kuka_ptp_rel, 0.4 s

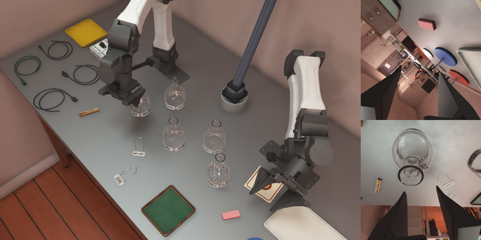R joints 24 -1 107 59 91 5, 325 -182 910, 24 9 -97, -33 95 0, 60. L joints -41 -62 160 25 56 18, 272 346 906, 89 4 -44, -31 78 -54, 75. Camera 729 522 1819, -41 -46 -79, -74 67 0

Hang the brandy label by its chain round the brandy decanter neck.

R: PTP_REL {A1 4.85, A2 10.08, A3 -12.45, A4 -0.28, A5 -1.09, A6 -4.16}
